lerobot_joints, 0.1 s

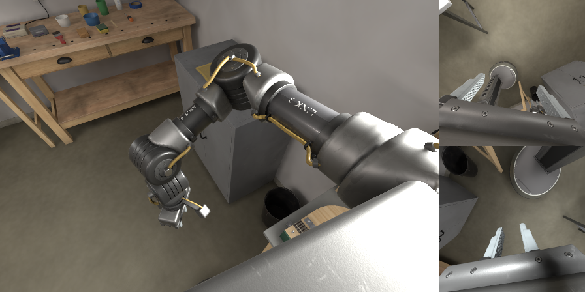R joints 85 -3 -114 108 -69 -12 144, 369 -9 142, 0 0 -100, -82 57 0, 34. L joints 164 58 -135 135 -84 39 -150, 331 401 498, 0 -1 -100, 82 -57 0, 110. Torso joints 927. Base. Head -23 52. Camera 120 -28 766, 57 -24 -79, -39 -92 0
{"right_j1.pos": 84.7, "right_j2.pos": -2.8, "right_j3.pos": -114.1, "right_j4.pos": 107.7, "right_j5.pos": -68.6, "right_j6.pos": -12.2, "right_j7.pos": 143.8, "right_grip.pos": 31, "left_j1.pos": 164.2, "left_j2.pos": 58.4, "left_j3.pos": -134.6, "left_j4.pos": 135.1, "left_j5.pos": -83.6, "left_j6.pos": 39.4, "left_j7.pos": -150.5, "left_grip.pos": 100, "t1.pos": 927.4, "forward.pos": 0.0, "left.pos": 0.0, "turn_left.pos": 0.0, "pan.pos": -23.1, "tilt.pos": 52.0}

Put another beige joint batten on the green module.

{"right_j1.pos": 84.7, "right_j2.pos": -2.7, "right_j3.pos": -114.1, "right_j4.pos": 107.8, "right_j5.pos": -68.6, "right_j6.pos": -12.3, "right_j7.pos": 143.8, "right_grip.pos": 31, "left_j1.pos": 164.2, "left_j2.pos": 58.3, "left_j3.pos": -134.5, "left_j4.pos": 135.2, "left_j5.pos": -83.6, "left_j6.pos": 39.5, "left_j7.pos": -150.3, "left_grip.pos": 100, "t1.pos": 927.4, "forward.pos": 0.3, "left.pos": 0.0, "turn_left.pos": -5.8, "pan.pos": -23.0, "tilt.pos": 52.0}
